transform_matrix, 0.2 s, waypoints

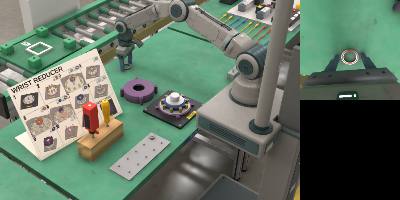R 739 18 14, 0 0 -100, -26 96 0, 70. Base. Camera -562 1339 1152, 53 -61 -59, -76 -65 0
matrix: -0.964 -0.264 -0.004 0.739 -0.264 0.964 -0.002 0.018 0.005 -0.001 -1.000 0.014; gripper: 0.070
base: 0.000 0.000 0.000

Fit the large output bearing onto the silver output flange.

matrix: -0.967 -0.256 -0.005 0.739 -0.256 0.967 -0.004 0.018 0.006 -0.003 -1.000 0.015; gripper: 0.030
